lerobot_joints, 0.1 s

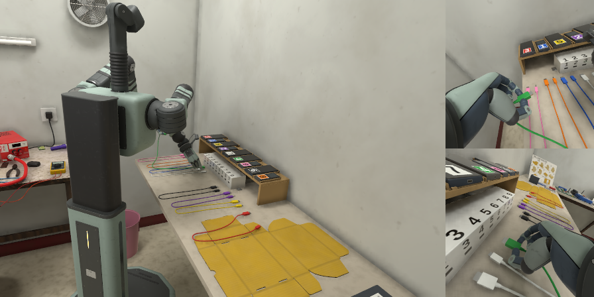R joints 104 -16 28 90 71 -34 146, 413 -201 38, 30 -39 -87, -77 -64 2, 5, tips 14 26 90, 15 51 92, 5 38 52, -9 36 47. L joints 126 -7 -15 103 -52 9 0, 521 74 142, -18 -47 -86, -94 34 1, 3, tips 15 -27 90, 15 -48 91, 6 -38 52, -9 -36 47. Torso joints 747. Base. Camera -873 -731 647, 90 29 -33, 33 -94 8
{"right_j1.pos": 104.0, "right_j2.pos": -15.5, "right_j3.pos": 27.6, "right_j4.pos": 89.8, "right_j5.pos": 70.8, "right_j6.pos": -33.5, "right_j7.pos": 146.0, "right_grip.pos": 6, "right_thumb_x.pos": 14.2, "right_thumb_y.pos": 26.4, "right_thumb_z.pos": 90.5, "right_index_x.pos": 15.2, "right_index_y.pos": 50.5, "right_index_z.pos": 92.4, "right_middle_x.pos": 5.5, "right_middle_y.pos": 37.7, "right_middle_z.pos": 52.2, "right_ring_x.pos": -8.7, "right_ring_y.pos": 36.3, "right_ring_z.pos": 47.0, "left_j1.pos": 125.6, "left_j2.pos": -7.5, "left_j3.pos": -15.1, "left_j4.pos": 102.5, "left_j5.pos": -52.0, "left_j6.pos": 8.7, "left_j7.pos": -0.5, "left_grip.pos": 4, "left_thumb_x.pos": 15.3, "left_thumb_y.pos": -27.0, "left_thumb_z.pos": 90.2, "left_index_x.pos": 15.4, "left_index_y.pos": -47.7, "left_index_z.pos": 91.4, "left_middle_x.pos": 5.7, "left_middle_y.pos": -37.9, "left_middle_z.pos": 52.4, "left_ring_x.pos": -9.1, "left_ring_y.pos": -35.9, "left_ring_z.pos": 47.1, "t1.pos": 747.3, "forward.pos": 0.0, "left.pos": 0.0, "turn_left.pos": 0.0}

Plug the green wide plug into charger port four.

{"right_j1.pos": 101.8, "right_j2.pos": -15.4, "right_j3.pos": 25.4, "right_j4.pos": 87.0, "right_j5.pos": 69.9, "right_j6.pos": -32.8, "right_j7.pos": 144.5, "right_grip.pos": 0, "right_thumb_x.pos": 14.2, "right_thumb_y.pos": 33.4, "right_thumb_z.pos": 87.5, "right_index_x.pos": 16.4, "right_index_y.pos": 43.4, "right_index_z.pos": 88.5, "right_middle_x.pos": 5.5, "right_middle_y.pos": 37.7, "right_middle_z.pos": 52.1, "right_ring_x.pos": -8.6, "right_ring_y.pos": 36.4, "right_ring_z.pos": 47.1, "left_j1.pos": 125.7, "left_j2.pos": -7.5, "left_j3.pos": -15.1, "left_j4.pos": 102.7, "left_j5.pos": -52.0, "left_j6.pos": 8.9, "left_j7.pos": -0.6, "left_grip.pos": 0, "left_thumb_x.pos": 15.7, "left_thumb_y.pos": -32.9, "left_thumb_z.pos": 87.4, "left_index_x.pos": 16.3, "left_index_y.pos": -41.7, "left_index_z.pos": 87.8, "left_middle_x.pos": 5.7, "left_middle_y.pos": -37.9, "left_middle_z.pos": 52.3, "left_ring_x.pos": -9.1, "left_ring_y.pos": -36.0, "left_ring_z.pos": 47.0, "t1.pos": 747.4, "forward.pos": 0.0, "left.pos": -0.1, "turn_left.pos": 0.0}
